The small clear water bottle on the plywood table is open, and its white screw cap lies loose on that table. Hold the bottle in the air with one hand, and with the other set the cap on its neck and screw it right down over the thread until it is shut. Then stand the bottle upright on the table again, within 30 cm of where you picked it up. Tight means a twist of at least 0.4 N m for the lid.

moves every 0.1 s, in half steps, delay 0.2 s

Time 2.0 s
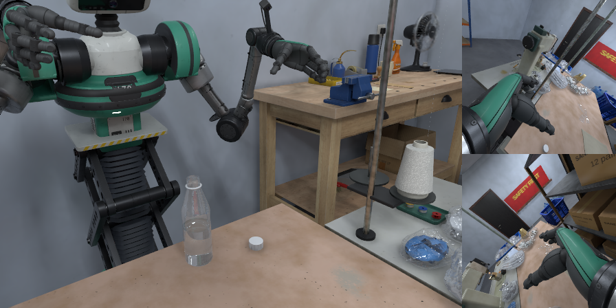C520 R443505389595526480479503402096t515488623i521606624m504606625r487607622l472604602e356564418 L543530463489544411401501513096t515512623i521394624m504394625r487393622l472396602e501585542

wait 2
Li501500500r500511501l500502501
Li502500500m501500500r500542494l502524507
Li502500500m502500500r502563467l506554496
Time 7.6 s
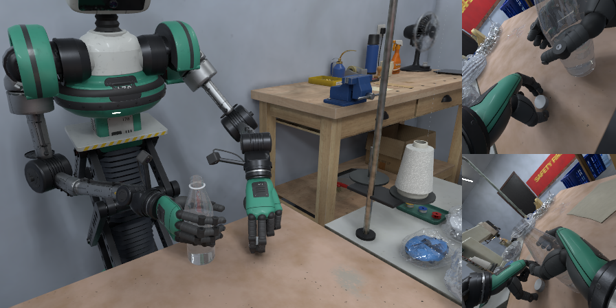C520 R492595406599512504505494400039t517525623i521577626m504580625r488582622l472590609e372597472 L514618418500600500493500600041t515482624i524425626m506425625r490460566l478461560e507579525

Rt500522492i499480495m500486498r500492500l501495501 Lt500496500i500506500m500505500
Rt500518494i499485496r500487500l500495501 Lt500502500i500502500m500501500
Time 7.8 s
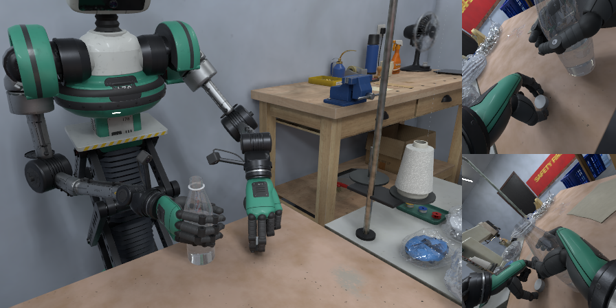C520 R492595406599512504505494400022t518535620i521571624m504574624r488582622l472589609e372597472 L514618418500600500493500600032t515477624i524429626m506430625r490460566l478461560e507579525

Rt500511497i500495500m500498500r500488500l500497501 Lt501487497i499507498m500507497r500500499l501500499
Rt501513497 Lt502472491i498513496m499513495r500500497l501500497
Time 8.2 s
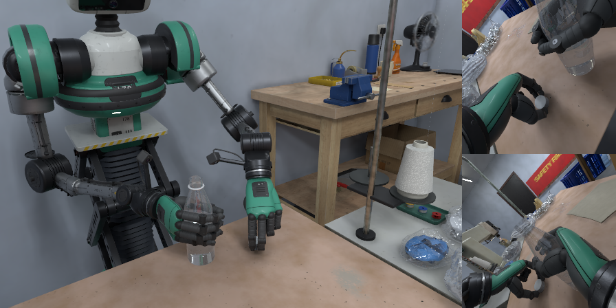C520 R492595406599512504505495400015t517534621i521566623m504562622r488569622l472586610e372597472 L514618418500600500493500600026t516474624i523434625m506433625r490460565l479461559e507579525

Rt501520493i499491498m500499500 Lt501482494i499509497r500500497l501499497
Rt501523491i499489497m500498499 Lt501483495m500509497r500500497
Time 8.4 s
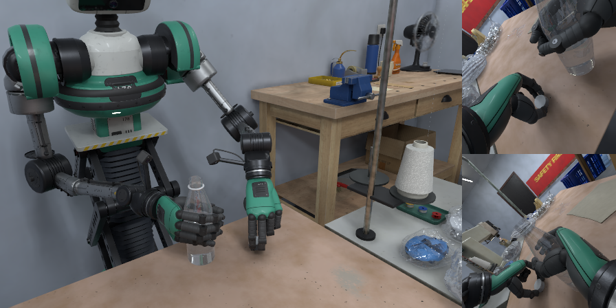C520 R492595406599512504505494400016t517534621i521567624m504563622r488568622l472587610e372597472 L514618418500600500493500600024t516473624i523434625m506433625r490460563l479461557e507579525

Rt501521493i499490498 Lt500484496i499507498m500508498r500500497l500500498
Rt501521492m500499500 Lt500485496r500499497l500500498
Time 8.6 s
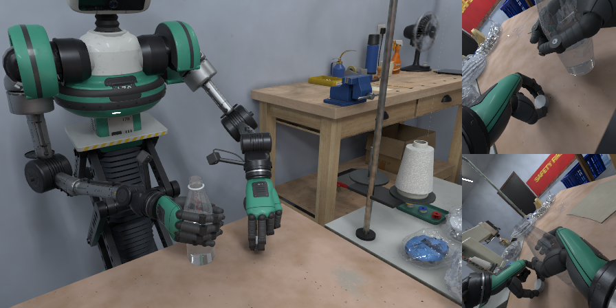C520 R492595406599512504505494400014t517535621i521566623m504562622r488568622l473588609e372597472 L514618418500600500493500600024t516473624i524434625m506433625r490460561l479460555e507579525

Rt501522491i500490498m500499500 L500498500m500507497l500500498
R500498500 L500488500t501486496i499506498r500499498l500499498
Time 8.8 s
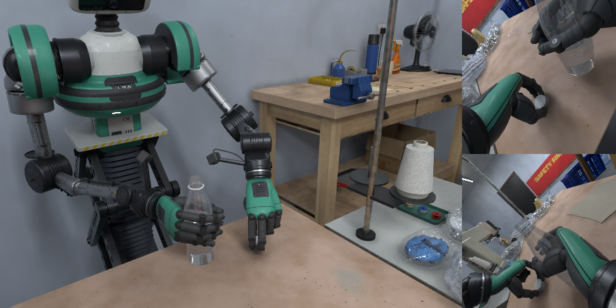C520 R492595406599512504505494400014t517535621i520566623m504561622r488568622l473588609e372597472 L514618418500600500493500600025t515473624i524434625m506433625r490460559l479461553e507579525

R500494500 L500474500500498500500
R500488500t500515496i500494500m500502501 L498450500500490500500r499499499l500499499
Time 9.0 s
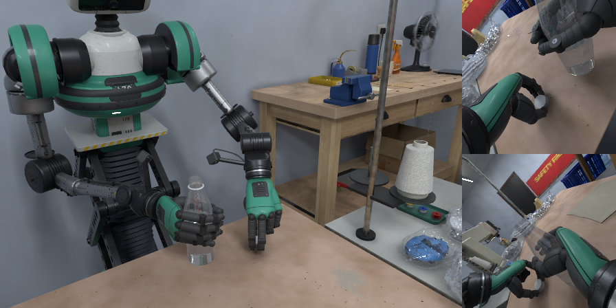C520 R492595406599512504505494400013t517535620i521566623m504561622r488568622l473588609e372597472 L514617418500600500493500600025t515473624i524434625m507433625r490459558l479460552e507579525

R500482500t500512497i500495500m500503501 L494430499500480500500t501484495i499507498m499508497r499499499l500499499
R498478500t500516495i500492499m500501501 L491418496500472500500t501482495i499509498m499509497
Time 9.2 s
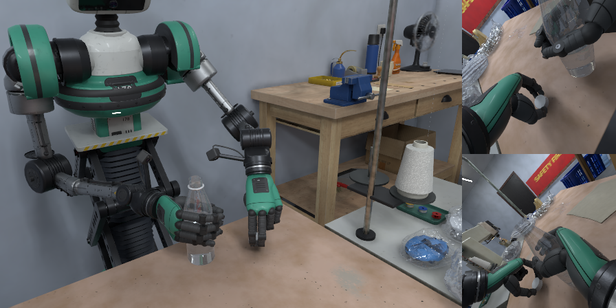C520 R492594406599512504505495400013t517535621i521566623m504561622r488568622l472589609e372597472 L514612417500600500489500599025t515473624i524434625m507433625r490459557l479459551e507579524

R498478502t501522491i499489497m500499499l500499500 L487414495500466500500t502478493i498510497m500511496r500499499l500499500
R500482500t502524490i499488497m500498499e494498489 L487414495502462498500t502475492i498512497m500513496
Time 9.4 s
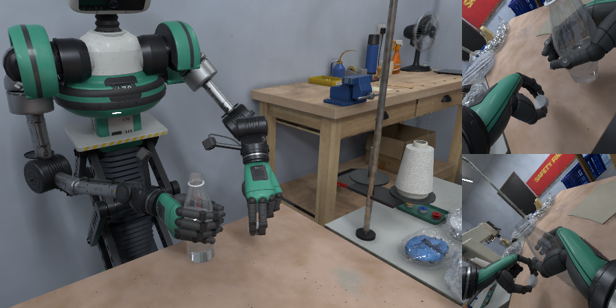C520 R492593406599512504505495400016t517534621i521567624m504563623r488568622l472589609e372596472 L514606417500600500482500598025t515473624i524434625m506433625r490458557l478459551e508578524

R500484500e495498487 L489412494502460498500t502474491m500513495r500499499
R500488500t501521492i500490498l501500500 L489412494500460500500t502475491
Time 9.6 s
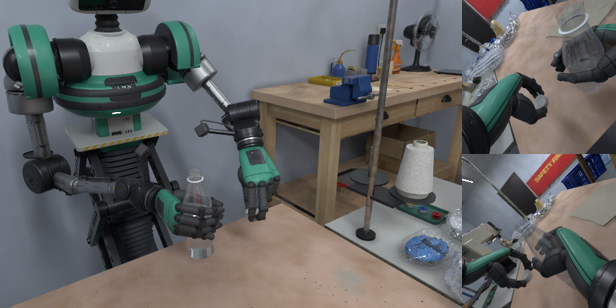C520 R492591406599512504505495400014t517535621i521566623m504562622r488568622l472588609e372596471 L512596417500600499469500595024t515473624i524434625m506433625r490458556l478458551e507578521

L487412495500462500500t502476492
R500496500 L487412495502462498500t502478493i498511497m499512496
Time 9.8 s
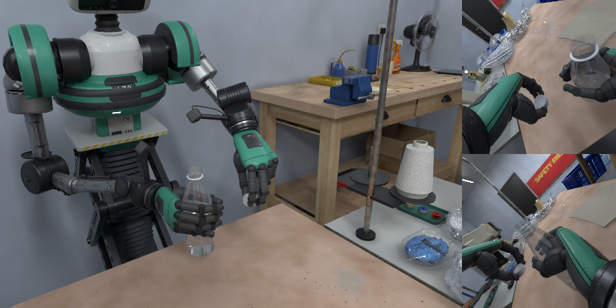C520 R492589406599512504505495400013t517535620i520565623m504561622r488568622l472587610e371596469 L511585416500600499452500588024t515472624i524434625m506433625r490457556l478458551e506575513

R502496500 L487412495502462498500t501479493m500511496
R509492504 L485420493502462500500t501481494i499509497m500510496
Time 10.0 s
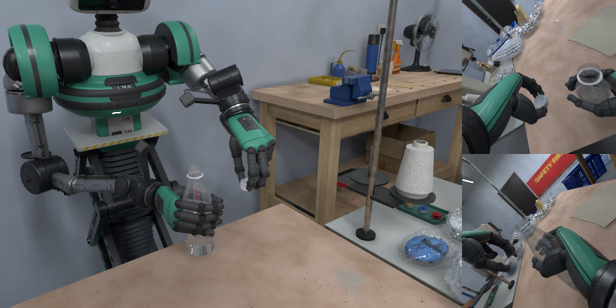C520 R492589406599512504505494400013t517535620i521565623m504561622r488568622l472589609e371596469 L510578416500600499443500582024t515473624i524434625m506433625r490457556l478458551e506574510

R517488506498498500500 L481428492502462500500t501482495e490454441
R525482509498496500500 L472442488500462498500t501483495i499508498m500509497e516432452
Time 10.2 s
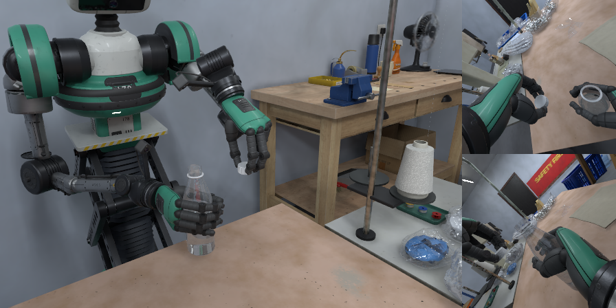C520 R493589406599512504505494400013t517535620i521565623m504561622r488568622l472589609e371596469 L509568415500600499432500573024t515473624i523434625m506433625r490457556l478458551e505570503

R529480510498496500500 L466456485500462498500e559384470
R532478511498496498500 L470466486502462498500e570352480
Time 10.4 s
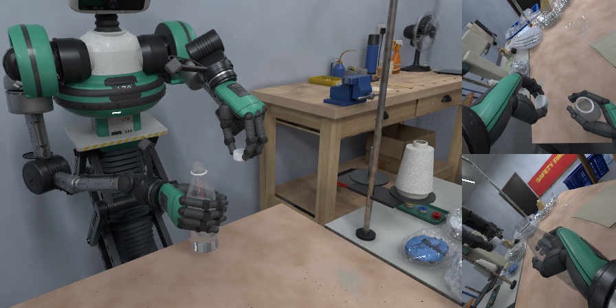C520 R495587407599511505506494400013t517535620i521565623m504561622r488568622l472589609e373596469 L506561414499600500422500562024t515473624i524434625m506433625r490457556l478458551e504565497

R532478511498496498500 L476468489502460500500i499509498e541350478
R531480510500496498500t500521493i500491499l501500500 L471468490500460502500t501482494m499510496e510366473
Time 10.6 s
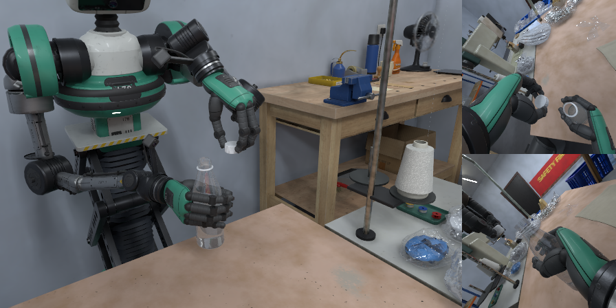C520 R499584408599510507507493401013t517535620i521565623m504561622r488568622l472589609e376596468 L502556412501600500412501548024t515473624i524434625m506433625r490457556l478458551e513546492

R527482510500496498500 L471468490500464502500e491386474
R521484506 L477474491500472500500e482418478
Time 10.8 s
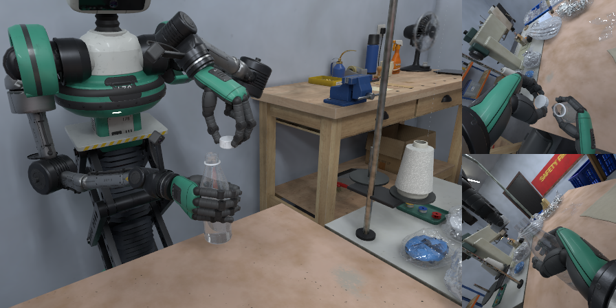C520 R503582409599509508509493401013t517535621i521566623m504561622r488568622l472589609e379595467 L499553410501600500406501534024t515473624i524434625m506433625r490457556l478458551e514531490

R513490505498498500500 L485482493500482500500e483450484
R507494504 L493490496500492502500t501484496i499508498m500508497e489476492
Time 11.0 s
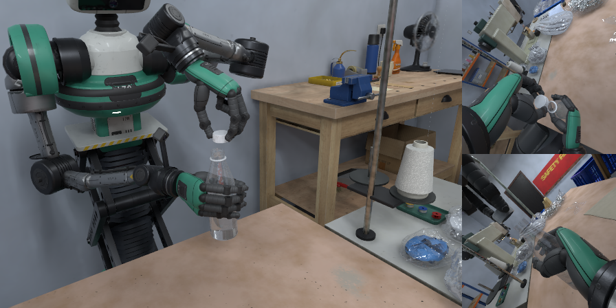C520 R505581410599508509510493401014t516535621i521567624m504561622r488568622l472590609e381595466 L496550409501600500403501523024t515473623i524434625m506433625r490457556l478458551e513522487

Lt501486496i499507498
R500496500 L498498502500500500500t500487497i499506498m501507498
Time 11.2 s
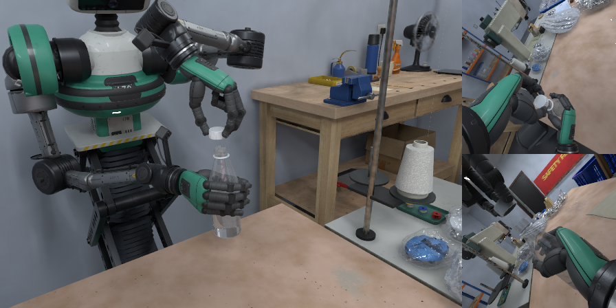C520 R506581411599508510510492401014t516535621i521567624m504561622r488568622l473590609e382595466 L496549409501600500402501519024t515473623i524434625m505433625r490457556l478458551e512519486

Rt502521492
R498498500
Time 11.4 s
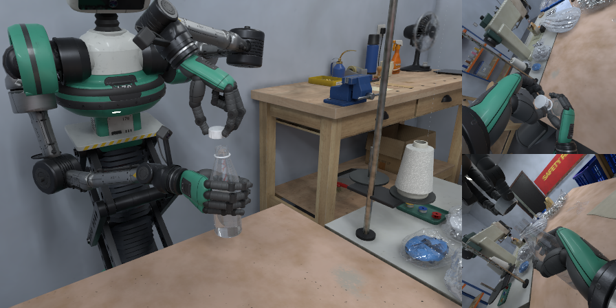C520 R506580411599508510510492401014t516535621i521567624m504561622r488568622l473590609e382594466 L496549409500600500402500519025t515473624i524434625m506433625r490457556l478458551e511518486

L500498500
hold
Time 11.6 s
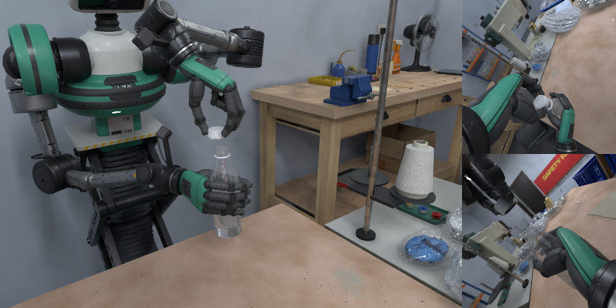C520 R506580411599508510510492401014t516535621i521567624m504561622r488568622l473590609e382594466 L495549409500600500402500519025t515474624i524434625m507433625r490457556l478458551e511519486

R498496502
L500498500
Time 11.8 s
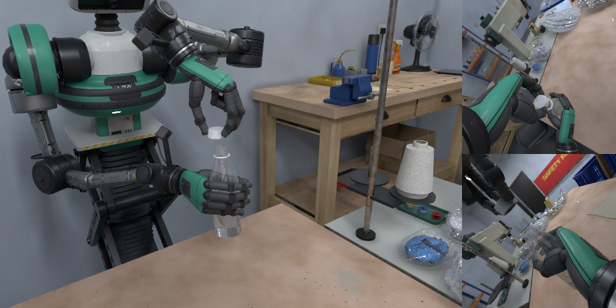C520 R506580410599508510510492401014t516535621i521567624m504561622r488568622l473590609e382594466 L495549409500600500402500519025t515474624i524434625m507433625r490457556l478458551e511519486

hold
Rt503520493l500499500
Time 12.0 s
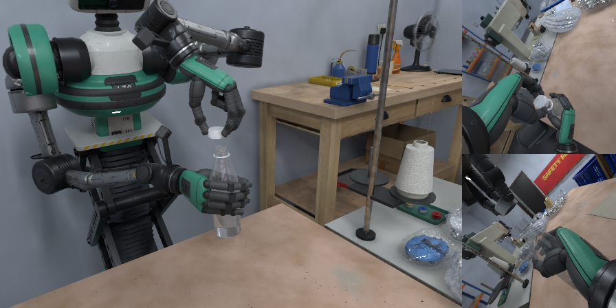C520 R506580411599508510510492401014t516535621i521567624m504561622r488568622l473590609e381594466 L495549409500600500402500519025t515474624i524434625m507433625r490457556l478458551e511519486

hold
L502500502502500498500t502486496m499507497
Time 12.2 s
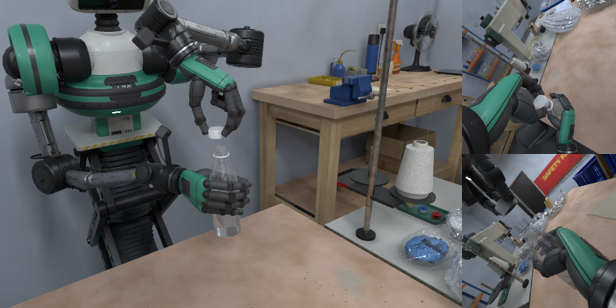C520 R506580411599508510510492401014t516535621i521567624m504561622r488568622l472590609e381594466 L495549409500600500402500519025t515474624i524434625m507433625r490457556l478458551e511518486

L505502505505500497500e500490500
Rl500502499 L505506505505500495500e502486502
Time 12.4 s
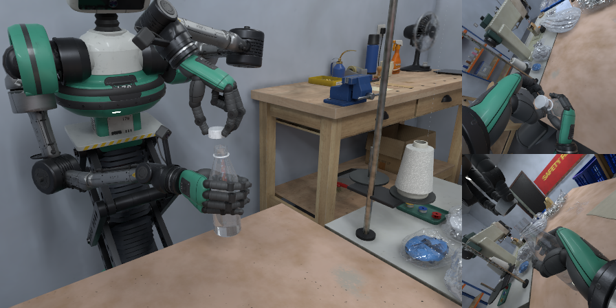C520 R506580411599508510510492401014t517535621i521567624m504561622r488568622l472589609e381594466 L496549409500600500402500519025t515474624i524434625m507433625r490457556l478458551e511518486

L505510505e502488502
R500498500 L501512504502500498500t501484495i498507498m500508497e502492502
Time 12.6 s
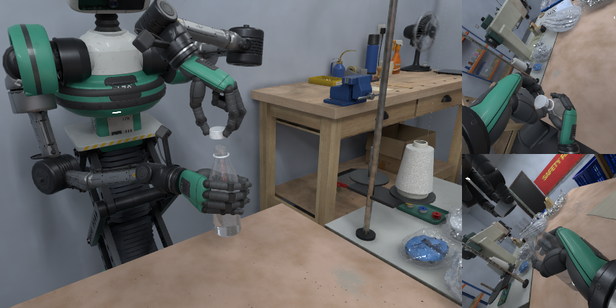C520 R506580411599508510510492401014t517535621i521567624m504561622r488568622l472589609e381595466 L496550409502600503402502519025t516473624i524434625m506433625r490457556l478458551e511517486

L502508502t501482495i498509498m500510497e502492502
L500508502e502496502
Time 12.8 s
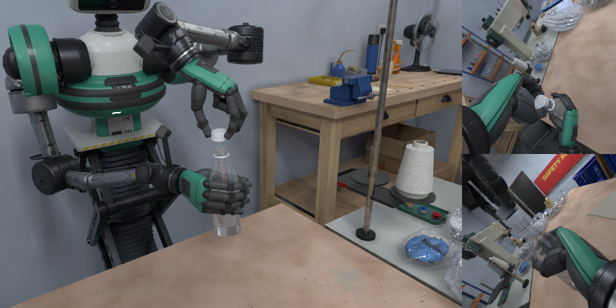C520 R506580410599508510510492401014t517535621i521567624m504561622r488568622l472589609e381595466 L497551410503600503402502519025t516473624i524434625m506433625r490457556l478458551e511516486

L500502500
hold
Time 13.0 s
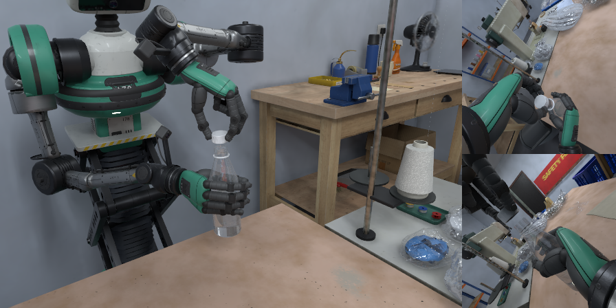C520 R506580411599508510510492401014t517535621i521567624m504561622r488568622l472589609e381595466 L497552410503600504402502519024t516473624i523434625m506433625r490457556l478458551e511516486

hold
Lt500484496i499508498m500509497
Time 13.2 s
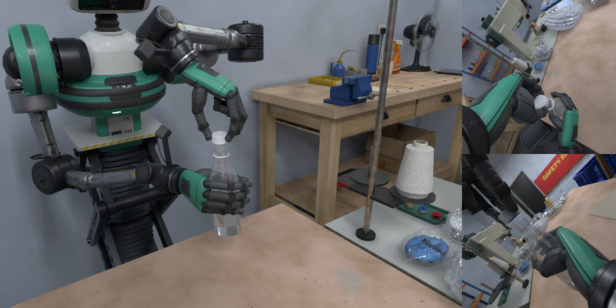C520 R506580410599508510510492401014t517535621i521567624m504561622r488568622l472589609e381595466 L497552410503600504402502519024t516473624i523434625m506433625r490457556l478458551e512515487

Rt500520493l501502499 L500502500m500508497
L500510498502500502500t500485496e500498500
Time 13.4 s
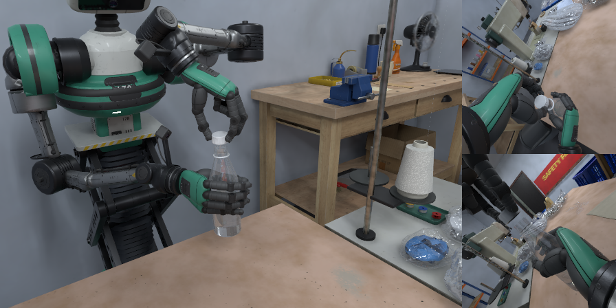C520 R506580411599508510510492401014t517535621i521567624m504561622r488568622l472589609e381595466 L497552410503600504402502519024t516473624i523434625m506433625r490457556l478458551e512515487

L500516498501500504500i499507498e500494500
L500516500e502494502
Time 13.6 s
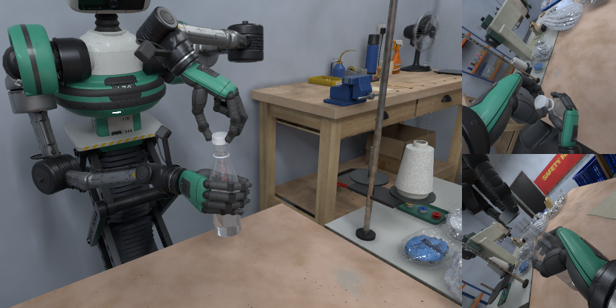C520 R506580411599508510510492401014t517535621i521567624m504561622r488568622l473589609e381595466 L497553410503600504402502519025t515474624i523434625m506433625r490457556l478458551e512515487

L500516500e502494502
L500518502e502494502
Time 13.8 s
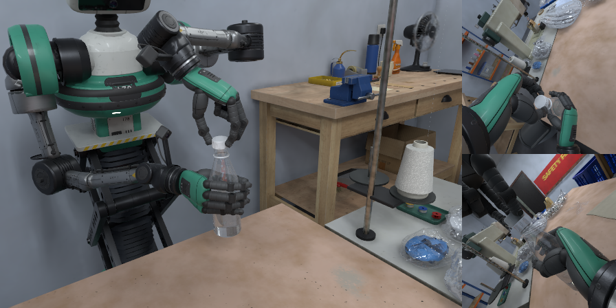C520 R506580411599508510510492401014t517535621i521566624m504561622r488568622l473589609e381595466 L497555409501600504402500519025t515474624i523434625m506433625r490457556l478458551e512515487

L500514502500514500500e508486510
L500506502502538502500e523486525
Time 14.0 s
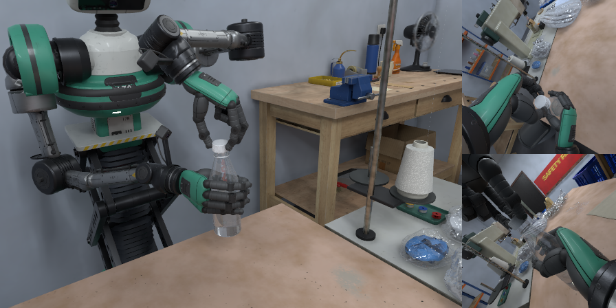C520 R506580411599508510510492401014t517535621i521567624m504561622r488568622l473589609e381595466 L497557410501600504402500519025t515474624i523434625m506433625r490457556l478458551e512514487

L498504502501564504500t500483495
L498504502503586507500t500481495i499509498m500509497
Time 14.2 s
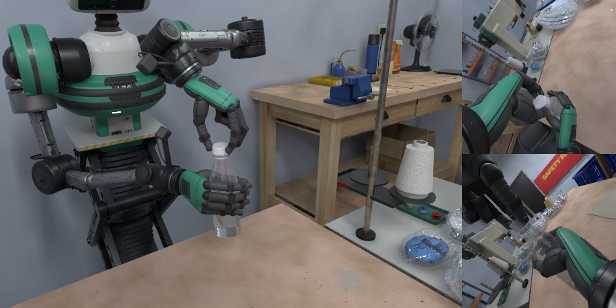C520 R506580410599508510510493401014t517535621i521566624m504561622r488568622l473589609e381595466 L497558409502600504404500527024t516474624i523434625m506433625r490457556l478458551e512513488

L498502502503598507500t500478493i499510497m500511496
L497504504501602506500t501477493
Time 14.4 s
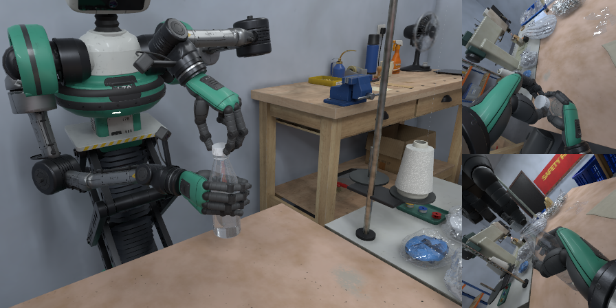C520 R506580410599508510510493401014t517535621i521566624m504561622r488568622l473589609e381595466 L497558409501600505419498559024t515474624i523434625m506434625r490457556l478458551e519513495

L497504504501604506500
L497506504503604507500
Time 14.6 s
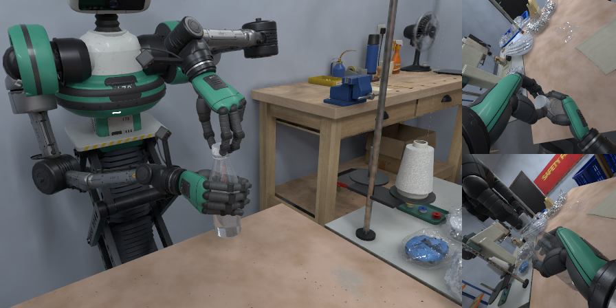C520 R506580410599508510510493401014t517535621i521566624m504561622r488568622l473589609e381595466 L496558409501600505438497579024t515474624i523435625m506434624r490457556l478458551e522514499

L498506502503604507500i499509498m500510497
L500504502502602509500t501478493
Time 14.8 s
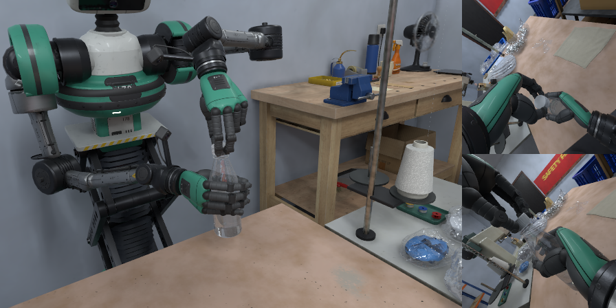C520 R506580411599507510510493401014t516535621i521566624m504561622r488568622l473589609e381595466 L496558410502600505482495598024t515474624i523435625m506434624r490457556l478458551e527518508

L499504504502602509500e499526496
L499504504500604508500t501479494i499508498m500509497
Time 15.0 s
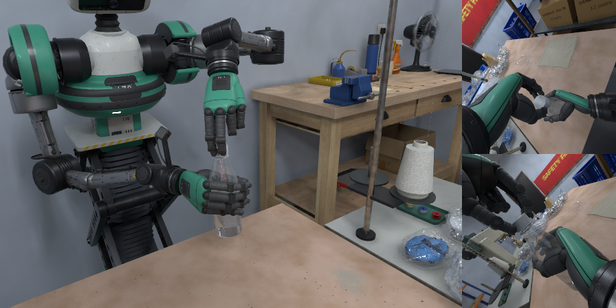C520 R506580411599507510510493401014t516535621i521566624m504561622r488568622l473589609e381595466 L496558410502600505510494599024t515474624i524435625m506434624r490457556l478458551e528520509

L500504502501604506500t501480494
L500504502503604507500t500481494
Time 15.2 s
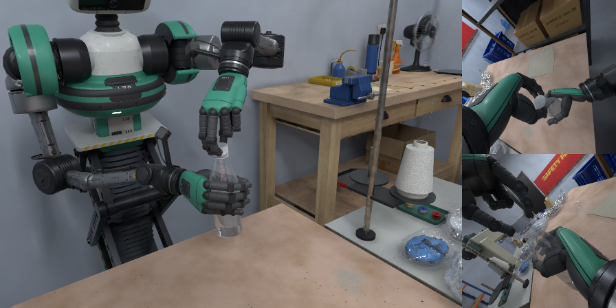C520 R506580411599507510510492401014t516535621i521566624m504561622r488568622l473590609e382595466 L496558410502600505554495584024t515474624i524435625m506434625r490457556l478458551e527524507

L498504502503594507500t500481495
L498504502503578507500t500482495i498508498
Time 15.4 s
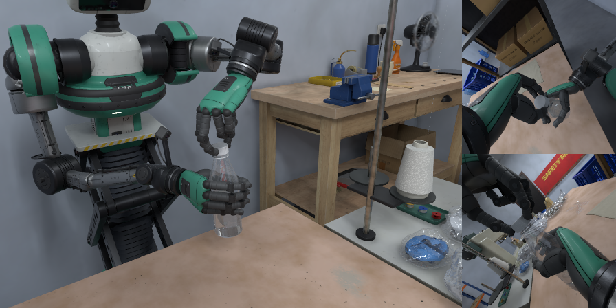C520 R506580411599507510510492401014t516535621i521566624m504561622r488568622l473590609e382595466 L497558410502600505581496558024t515474624i524435625m506434625r490457556l478458551e523526500

L498504502501554504500
L498502502502526502500m500508498
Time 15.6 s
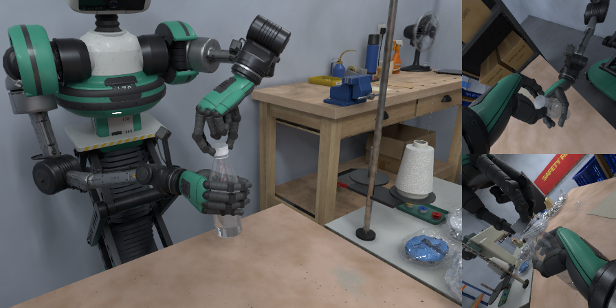C520 R506580410599507510510492401014t516535621i521566624m504561622r488568622l473590609e382595466 L497558410502600504593497538024t515474624i524435625m506434625r490457556l478458551e521526496

hold
hold
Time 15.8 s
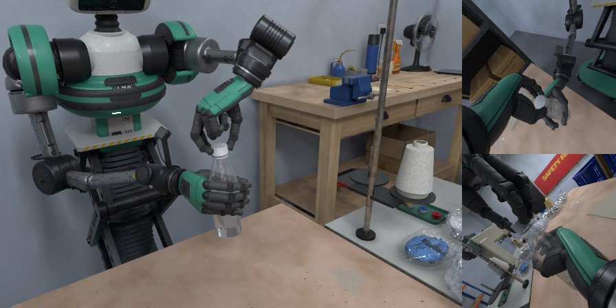C520 R506580410599507510510492401014t516535621i521566624m504561622r488568622l473590609e382595466 L497558410501600504597498522024t515474624i523434625m506434625r490457556l478458551e517526491

hold
L500502502t500491498i500504499m500504499
